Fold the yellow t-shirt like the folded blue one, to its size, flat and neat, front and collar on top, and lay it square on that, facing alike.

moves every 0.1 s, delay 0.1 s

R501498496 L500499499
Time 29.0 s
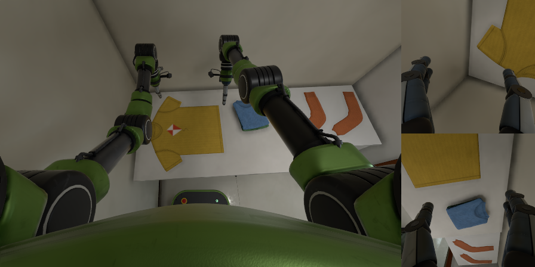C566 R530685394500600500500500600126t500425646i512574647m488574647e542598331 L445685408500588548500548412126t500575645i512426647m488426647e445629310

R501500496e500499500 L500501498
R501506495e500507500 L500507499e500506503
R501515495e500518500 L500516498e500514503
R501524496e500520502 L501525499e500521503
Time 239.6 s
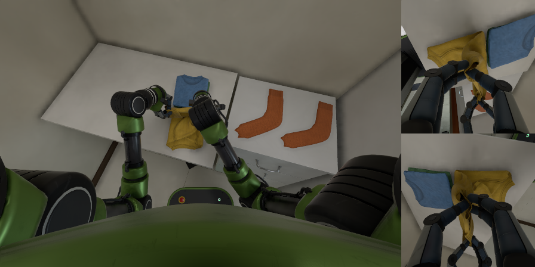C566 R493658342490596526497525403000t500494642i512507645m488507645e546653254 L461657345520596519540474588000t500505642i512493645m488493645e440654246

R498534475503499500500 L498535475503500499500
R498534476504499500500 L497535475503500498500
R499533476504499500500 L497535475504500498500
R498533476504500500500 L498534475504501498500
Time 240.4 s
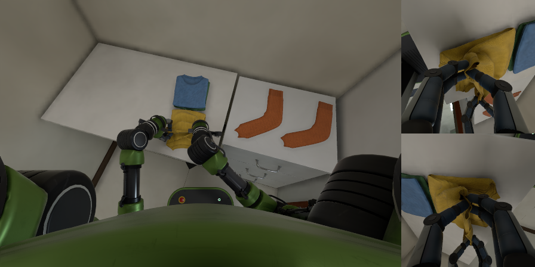C566 R492678329491594533497532405000t500494642i512507645m488506645e560653241 L460678331523594525540467585000t500505642i512493645m488493645e441649219

R500515489 L499516488
R500509493501500500500 L499509493501500500500
hold
hold
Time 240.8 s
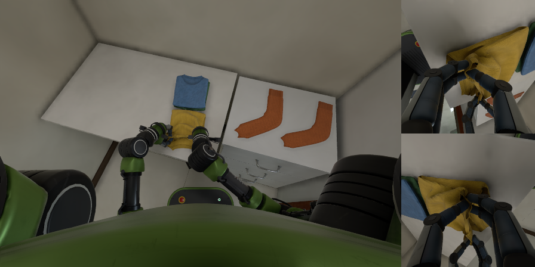C566 R492683326490593534498534406000t500494642i512507645m488506645e564652239 L459683328524593527540466585000t500505642i512493645m488493645e441646213

hold
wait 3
L500501500
hold
hold
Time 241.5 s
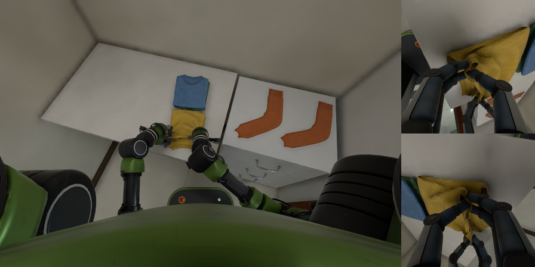C566 R492683326491593534498534406000t500494642i512507645m488506645e564652239 L459683328523593527540466585000t500505642i512493645m488493645e441646212

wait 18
R500500497501500500500 L500499497501500499500
R500500494 L500500495
R500501491502500500500 L499500492502500499500
R500501489503500500500 L499501490502500499500
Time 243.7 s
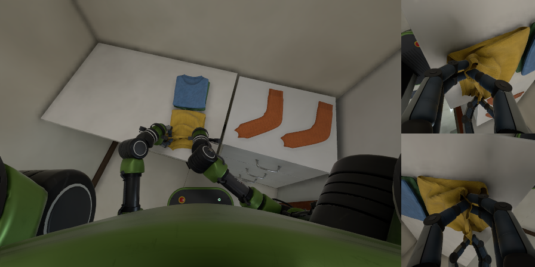C566 R492683325491593535498535406000t500494642i512507645m488506645e566652238 L459683327524593527540465585000t500505642i512493645m488493645e442646211

R499502488503500500500 L499502490503500499500
R500503489503500500500 L499504491503500499500
R500505490503500500500 L498506492503500499500
R500507491503500500500 L498507493503500499500
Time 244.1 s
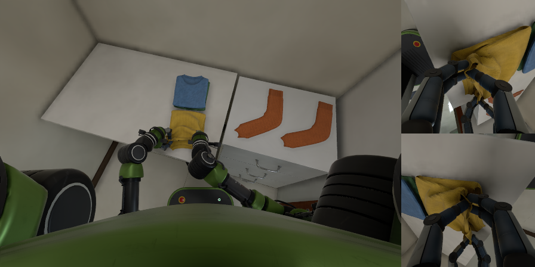C566 R492684321491592538498538408000t500494642i512507645m488506645e569651238 L459684324525592530540462584000t500505642i512493645m488493645e443644207

R500508493 L499508494502500499500
R500508495502500500500 L500507496502500499500
L500505498
R500503498
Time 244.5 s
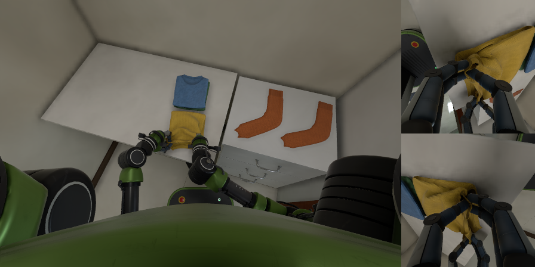C566 R492686319491591540498540409000t500494642i512507645m488506645e571651238 L458687323526591532539459583000t500505642i512493645m488493645e444643204

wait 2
L500500499
hold
L500500499499500500500
R501501502496500500500 L501500501496500502500
